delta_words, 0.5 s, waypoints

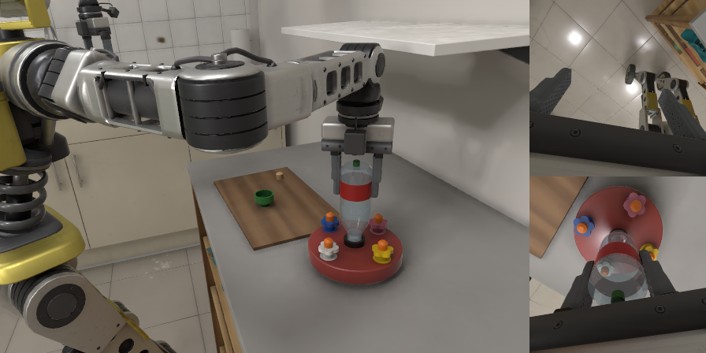R 138 303 624, 0 100 0, 95 0 -31, 53. L -509 127 1256, 0 100 0, 73 0 -69, 110. Base. Camera 450, -3 40 92, 100 7 0

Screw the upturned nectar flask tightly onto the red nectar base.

R right 0 cw 5 close 10 L right 0 B500500500
